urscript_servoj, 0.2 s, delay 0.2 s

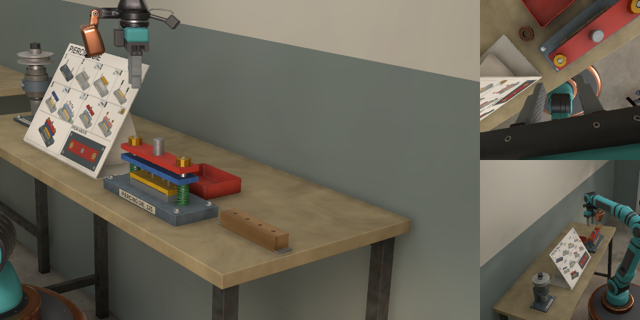R joints 44 -23 112 0 91 167, 319 -250 257, 0 0 -100, -52 -85 0, 45. Base. Camera -795 -1626 590, 70 66 -28, 69 -72 3
servoj([0.7707, -0.3973, 1.9498, 0.0013, 1.5911, 2.9197])
rq_move(151)
set_base([0.000, 0.000, 0.0000])

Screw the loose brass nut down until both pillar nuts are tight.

halt
